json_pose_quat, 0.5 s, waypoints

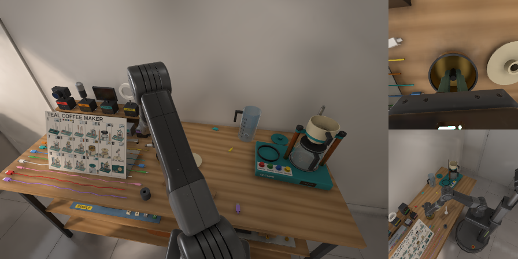R 560 267 29, 0 0 -100, -1 -100 0, 13. Base. Camera -84 15 780, 76 12 -64, 15 -99 0
{"arm": {"position": [0.560, 0.267, 0.029], "rotation": [0.000, 1.000, -0.004, -0.002], "gripper": 0.013}, "base": [0.000, 0.000, 0.000]}

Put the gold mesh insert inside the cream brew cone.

{"arm": {"position": [0.561, 0.255, 0.052], "rotation": [-0.001, 1.000, -0.004, -0.001], "gripper": 0.000}}
